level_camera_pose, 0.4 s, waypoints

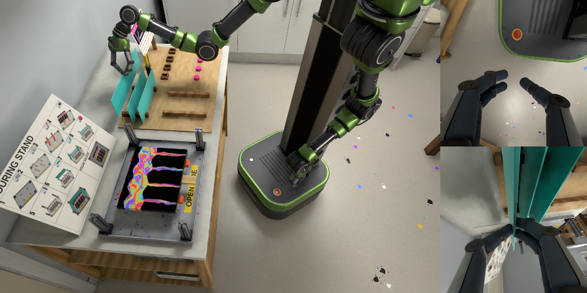R -441 789 967, 7 81 -58, 100 -10 -2, 0, tips 0 -7 144, 12 6 146, -12 6 146. L 352 1216 642, -4 100 -2, 86 5 51, 20, tips 0 19 145, 12 -18 146, -12 -18 146. Base. Camera 1748, -2 82 58, 100 2 0
R390697492507581442600490498000t500500500i500500500m500500500 L588804410496600498586505551020t500500500i500500500m500500500 B500500500

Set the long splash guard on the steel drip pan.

R392685468507582443600490498000t500529480i500477486m500476486 L588804410496600498586505551019t500500501i500500501m500500501 B500499500
